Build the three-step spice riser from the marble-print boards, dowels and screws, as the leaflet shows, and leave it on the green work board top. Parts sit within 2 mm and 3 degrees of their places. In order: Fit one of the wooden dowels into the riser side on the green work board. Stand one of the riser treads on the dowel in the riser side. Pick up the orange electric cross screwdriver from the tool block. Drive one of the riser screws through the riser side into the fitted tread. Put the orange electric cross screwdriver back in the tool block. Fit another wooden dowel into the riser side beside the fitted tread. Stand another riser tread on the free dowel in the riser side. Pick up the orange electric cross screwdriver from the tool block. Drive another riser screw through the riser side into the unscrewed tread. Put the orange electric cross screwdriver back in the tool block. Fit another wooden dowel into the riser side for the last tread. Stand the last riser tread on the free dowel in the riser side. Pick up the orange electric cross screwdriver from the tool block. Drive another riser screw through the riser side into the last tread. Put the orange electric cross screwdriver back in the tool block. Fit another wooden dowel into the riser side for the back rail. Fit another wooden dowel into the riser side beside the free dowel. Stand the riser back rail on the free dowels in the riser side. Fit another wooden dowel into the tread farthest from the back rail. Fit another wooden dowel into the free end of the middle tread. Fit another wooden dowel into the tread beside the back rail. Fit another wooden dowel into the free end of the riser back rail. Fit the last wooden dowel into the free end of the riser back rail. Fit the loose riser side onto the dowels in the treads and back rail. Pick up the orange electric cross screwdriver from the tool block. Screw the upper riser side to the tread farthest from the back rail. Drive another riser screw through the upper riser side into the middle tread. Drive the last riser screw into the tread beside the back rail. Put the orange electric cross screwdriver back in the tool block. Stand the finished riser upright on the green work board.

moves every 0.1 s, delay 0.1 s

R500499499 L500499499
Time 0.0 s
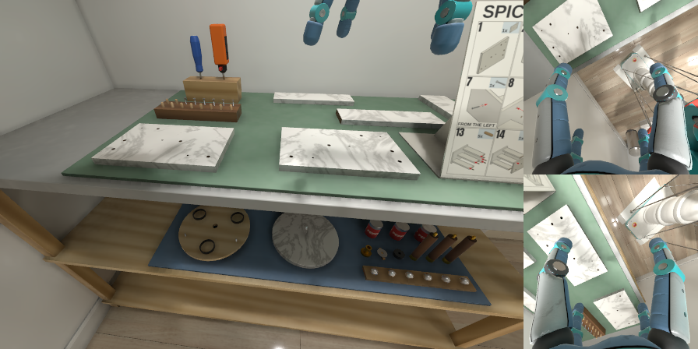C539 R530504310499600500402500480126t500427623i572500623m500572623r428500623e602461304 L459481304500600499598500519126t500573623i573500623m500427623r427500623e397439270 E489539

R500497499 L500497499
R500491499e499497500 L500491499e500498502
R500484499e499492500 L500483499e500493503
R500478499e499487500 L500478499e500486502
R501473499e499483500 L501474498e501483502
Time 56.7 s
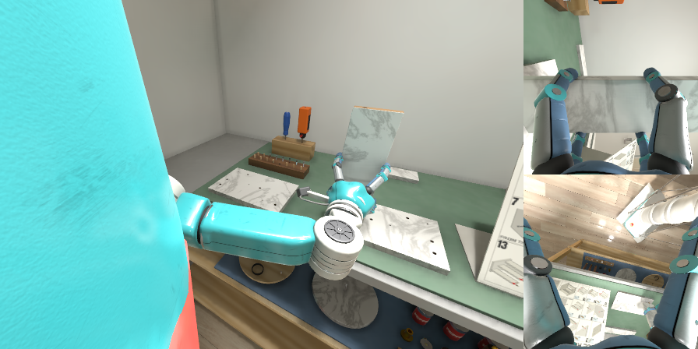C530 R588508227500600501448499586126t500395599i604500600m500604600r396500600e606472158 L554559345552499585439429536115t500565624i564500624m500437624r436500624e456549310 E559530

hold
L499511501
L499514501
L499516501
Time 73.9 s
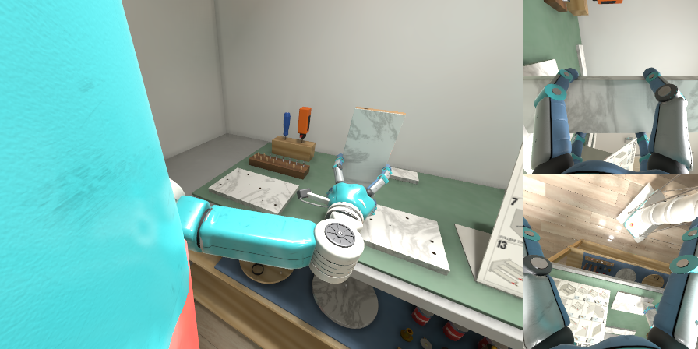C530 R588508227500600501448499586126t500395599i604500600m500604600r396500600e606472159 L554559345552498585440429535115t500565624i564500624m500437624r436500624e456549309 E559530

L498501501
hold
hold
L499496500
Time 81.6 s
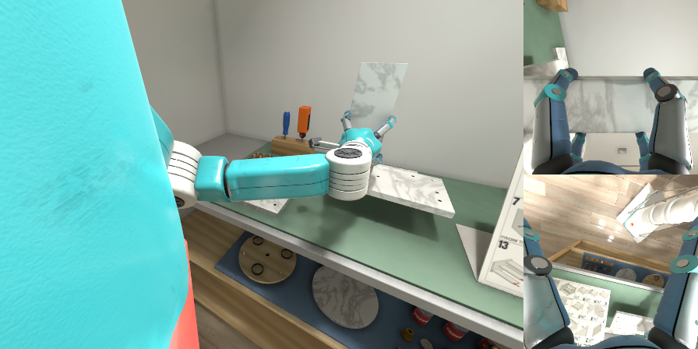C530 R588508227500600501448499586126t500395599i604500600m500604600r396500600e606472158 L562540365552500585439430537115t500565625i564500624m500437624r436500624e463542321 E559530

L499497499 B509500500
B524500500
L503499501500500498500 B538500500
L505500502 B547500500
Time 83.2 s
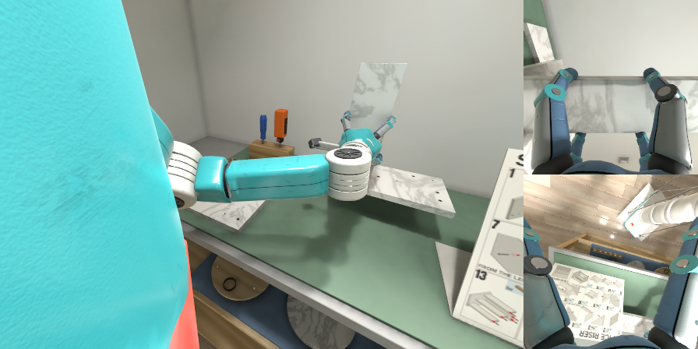C530 R588508227500600501448499586126t500395599i604500600m500604600r396500600e605472158 L562541365552500585439430537115t500565625i564500624m500437624r436500624e462542321 E559530

hold
hold
Le500504493
Le501509483
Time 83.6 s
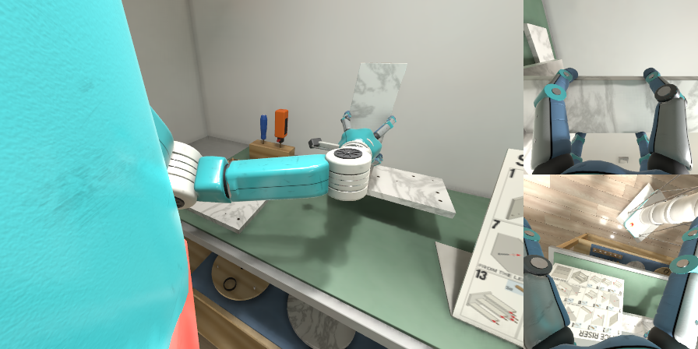C530 R588508227500600501448499586126t500395599i604500600m500604600r396500600e606472158 L562541365552500585439430538115t500565625i564500624m500437624r436500624e462542321 E559530

L499497498e502512476
Le503512474
L498498499e502510477
L496498499500502498500e496506488
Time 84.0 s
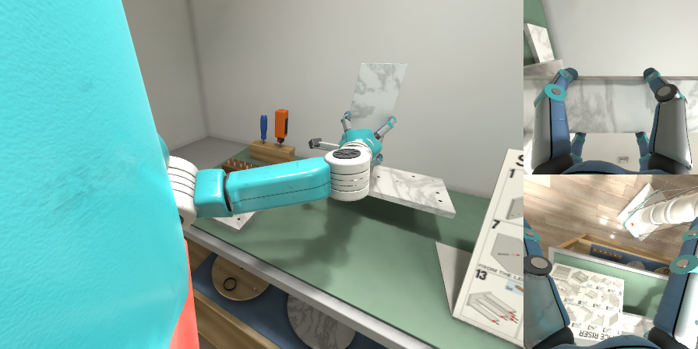C530 R588508227500600501448499586126t500395599i604500600m500604600r396500600e606472158 L563541365552500585439430537115t500565625i565500624m500437624r436500624e463547313 E559530

L492499500500505498500e487501500
L487501503501509498500e476498508
L483504505501511498500
L480506504500513499500
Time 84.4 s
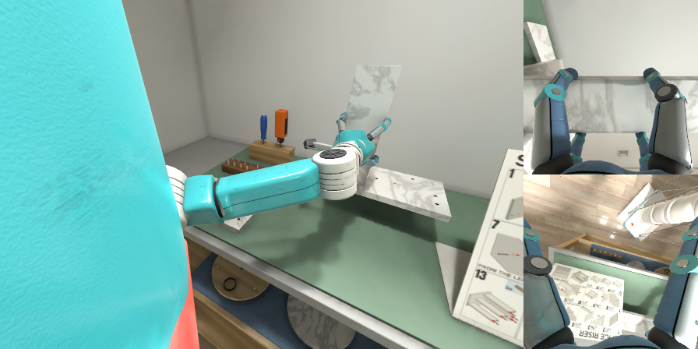C530 R588508227500600501448499586126t500395599i604500600m500604600r396500600e606472158 L560542366558500581442430542115t500565625i564500624m500437624r436500624e458548311 E559530

L479505504500514499500
L479505504500514498500
L480505505501515498500
L479506505501515498500
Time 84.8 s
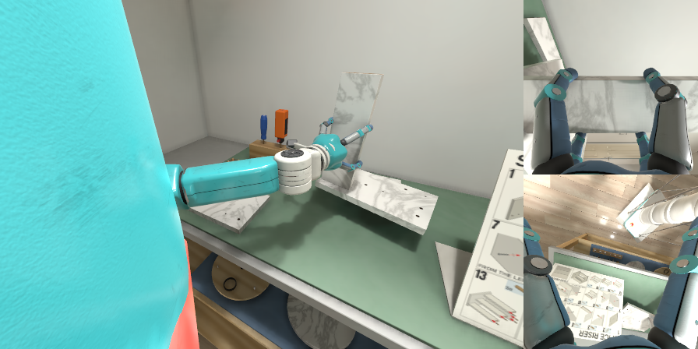C530 R588508227500600501448499586126t500395599i604500600m500604600r396500600e606472158 L552546368573500568451430552115t500565625i564500624m500437624r436500624e442544317 E559530

L478506506500515499500e473494498
L479506504500515499500e481503485
L480505505500515498500e494513470
L480508504499515499500e504518464
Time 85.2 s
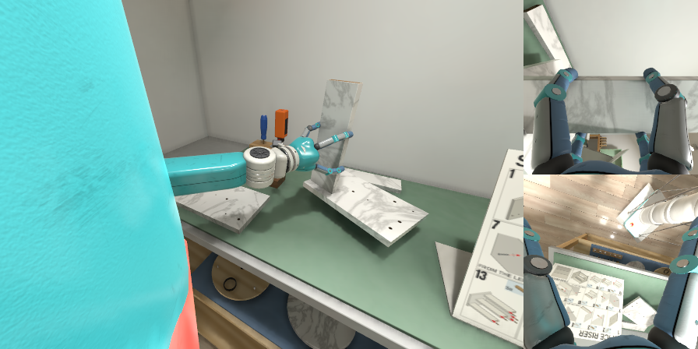C530 R588508227500600501448499586126t500395599i604500600m500604600r396500600e606472158 L544549370587499549465429561115t500565625i564500624m500437624r436500624e430541317 E559530

L477503505500518496500e508516469
L476508504499516498500i427499479r573499478e506509484
L480505504499515498500e505503498
L481505504499514498500i427499479r573499478e504498506
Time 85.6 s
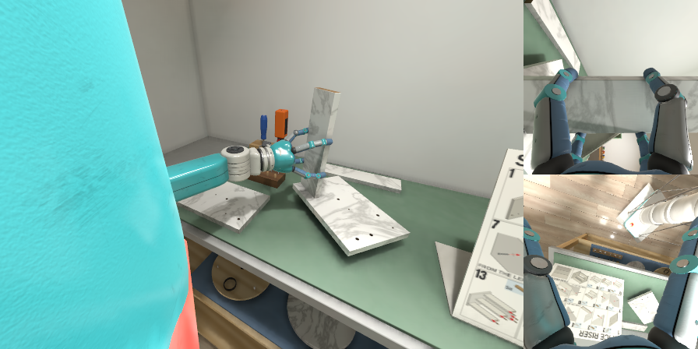C530 R588508227500600501448499586126t500395599i604500600m500604600r396500600e606472158 L535554372596500528480429568114t500565625i565500624m500437624r436500624e431546308 E559530

L482505504499514499500i427499479r573499478e502495512
L483505504499514499500i427499479r573499478e501494516
L484504504499512498500i426499479r573499478e502494515
L488501502500508498500i426499479r573499478e502495511
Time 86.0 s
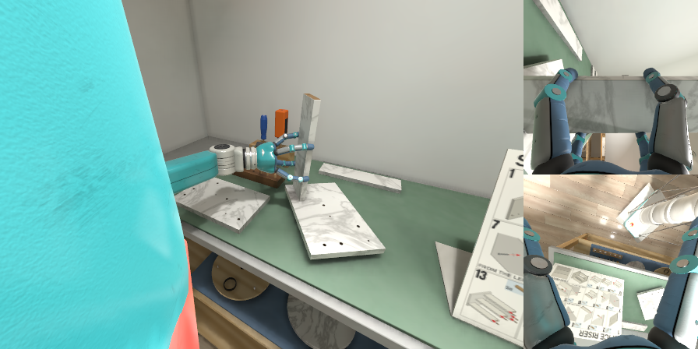C530 R588508227500600501448499586126t500395599i604500600m500604600r396500600e606472158 L527557374600500507495429570114t500565625i565500624m500437624r436500624e432544313 E559530

L493499501500504499500i426499479r573499478e501497506
L497498499499502499500i426499479r573499478e501499502
Li426499479r573499478e501500501
L500497499498500499500i426499479r573499478
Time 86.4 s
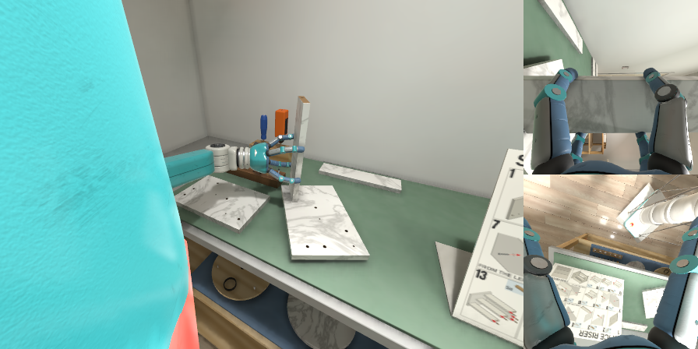C530 R588508227500600501448499586126t500395599i604500600m500604600r396500600e606472158 L524559374600499499500429570114t500565625i565500624m500437624r436500624e432543316 E559530

Li426499479r573499478
Li426499479r573499478
Li426499479r573499478
Li426499479r573499478
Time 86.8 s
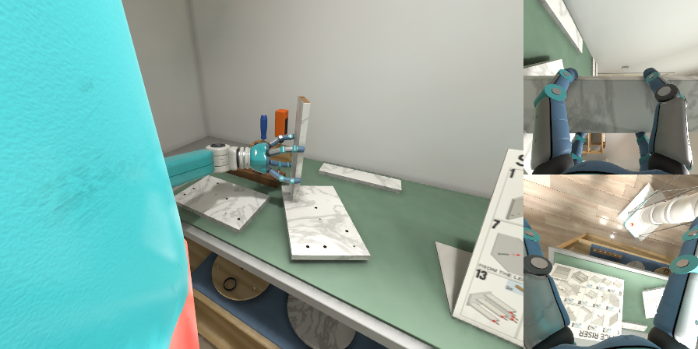C530 R588508227500600501448499586126t500395599i604500600m500604600r396500600e606472158 L524559374600499499501429570114t500565625i565500624m500437624r436500624e432543316 E559530

Li426499479r573499478
Li426499479m501572478r573499478
L499497499498500499500i426499479m501572478r573499478
L500497499i426499479m501572478r573499478
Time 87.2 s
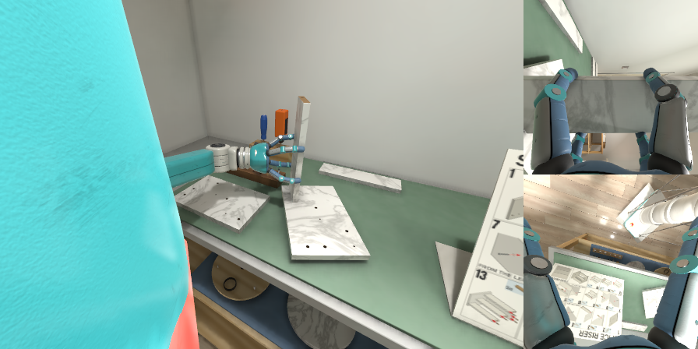C530 R588508227500600501448499586126t500395599i604500600m500604600r396500600e606472158 L524559374600499499500429570114t500565625i565500624m500437624r436500624e432543316 E559530

Li426499479m501572478r573499478
L500497500i426499479m501572478r573499478
Li426499479m501572478r573499478
Li426499479m501572478r573499478
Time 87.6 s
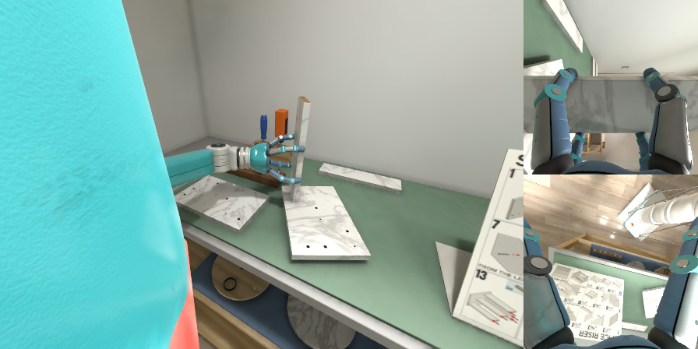C530 R588508227500600501448499586126t500395599i604500600m500604600r396500600e606472158 L524559374600499499501430571114t500565625i565500624m500437624r436500624e432543316 E559530

Li426499479m501572478r573499478
L499499499i426498479m501572478r573499478
L499503498i426498479m501572478r573498478
L499507498499501499500i426498479m501572478r573498478
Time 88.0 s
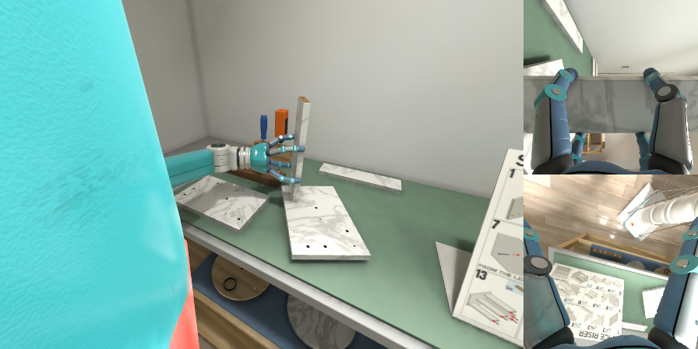C530 R588508227500600501448499586126t500395599i604500600m500604600r396500600e606472158 L524559374600499499501429571114t500565625i565500624m500437624r436500624e432543316 E559530

L499509498i426498479m501572478r573498478
L500507499i426498479m501572478r573498478
L499504499499500500500i426498478m501572478r573498478
L499502499i426498478m501572478r573498477
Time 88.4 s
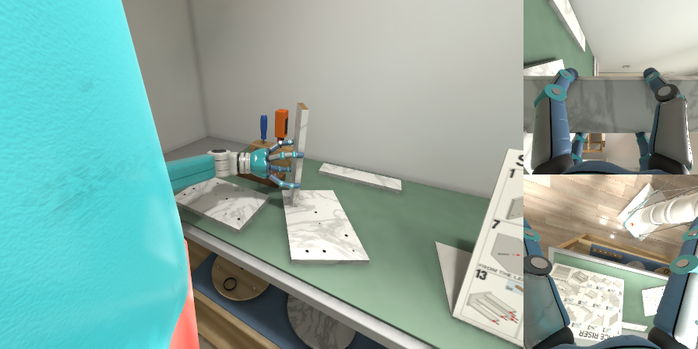C530 R588508227500600501448499586126t500395599i604500600m500604600r396500600e606472158 L524563374600499498501430571115t500565624i564500624m500437624r436500624e435543316 E559530

Li426498478m501572478r573498478
Li426498478m501572478r573498478
Li426498478m501572478r573498478
Li426498478m501572478r573498478
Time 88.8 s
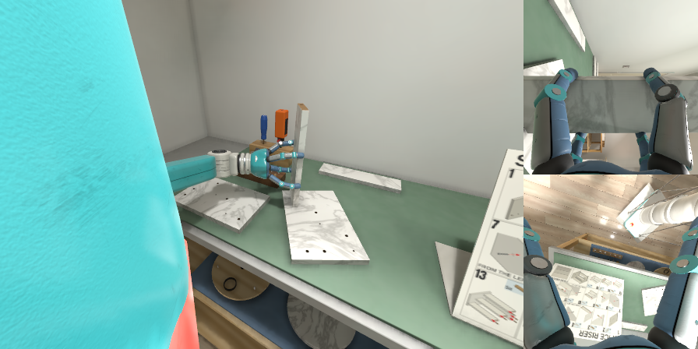C530 R588508227500600501448499586126t500395599i604500600m500604600r396500600e606472158 L524563374600499498501430571115t500565624i564500624m500437624r436500624e435543316 E559530

Li426498478m501572478r573498478
Li426498478m501572478r573498478
Li426498478m501572478r573498478
L500498500499500499500i426498478m501572478r573498478
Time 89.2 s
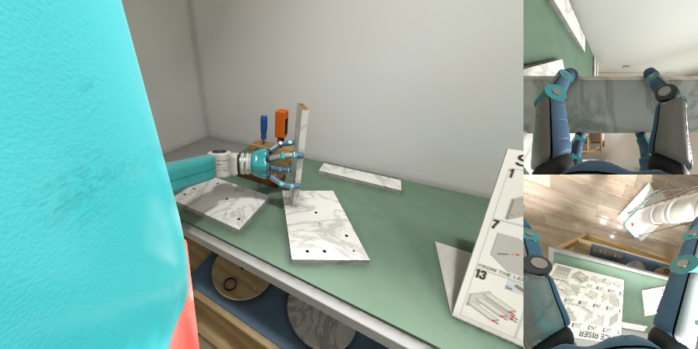C530 R588508227500600501448499586126t500395599i604500600m500604600r396500600e606472158 L524563374600499498501430571115t500565624i564500624m500437624r436500624e435543316 E559530

Li426498478m501572478r573498478
Li426498478m501572478r573498477
Li426498478m501572478r573498477
Li426498478m501572478r573498478
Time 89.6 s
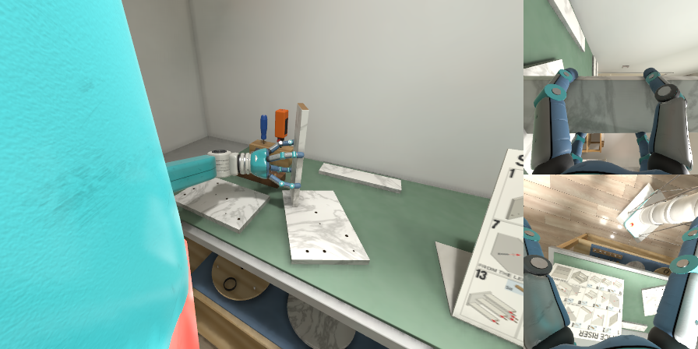C530 R588508227500600501448499586126t500395599i604500600m500604600r396500600e606472158 L524563374600498498501430572115t500565624i564500624m500437624r436500624e435543316 E559530

L500498500499500499500i426498478m501572478r573498477
Li426498478m501572478r573498478
Li426498478m501572478r573498478
Li426498478m501572478r573498478
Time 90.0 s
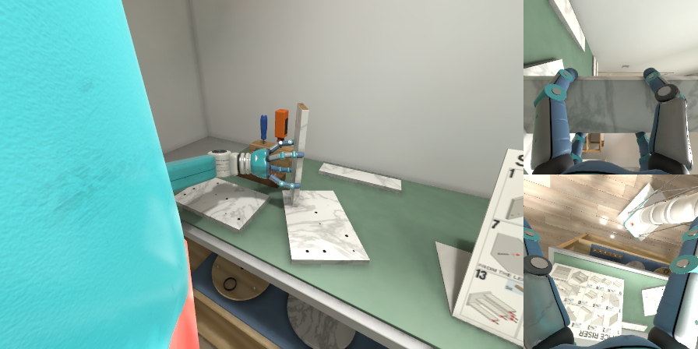C530 R588508227500600501448499586126t500395599i604500600m500604600r396500600e606472158 L524563374600498498501430572115t500565624i564500624m500437624r436500624e435543316 E559530

L499499499500500500500t500469501i451499496m501548496r549499496
Lt500495501i491500502m500508502r509500502
Lt500501500i501500500m500499500r499500500
Lt500502500i502500500m500498500r498500500
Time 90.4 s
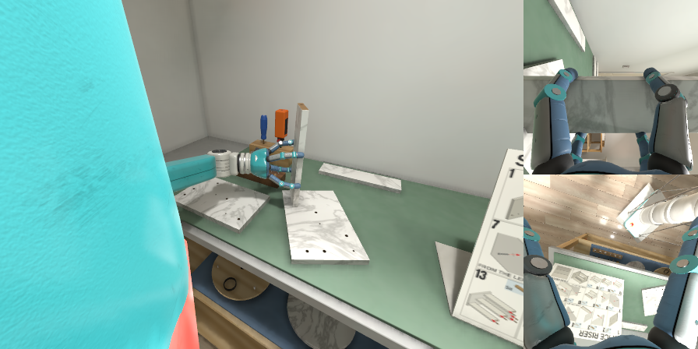C530 R588508227500600501448499586126t500395599i604500600m500604600r396500600e606472158 L524563374600499498501430571116t500565624i565500624m500436624r435500624e435543316 E559530

Lt500503500i503500501m500498501r498500501
Lt500506500i505500500m500495500r495500500
Lt500515494i515500494m500484494r485500494
Lt500520488i521500488m500480489r479500488
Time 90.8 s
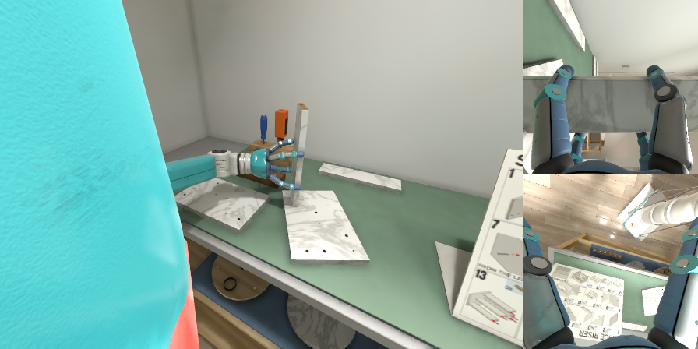C530 R588508227500600501448499586126t500395599i604500600m500604600r396500600e606472158 L524563374600498498501430572126t500570624i570500623m500431624r430500624e435543316 E559530

Lt500513491i514500491m500486491r486500491
Lt500505495i506500495m500493495r493500495
L500498500i500500499r499500499
Lt500499500
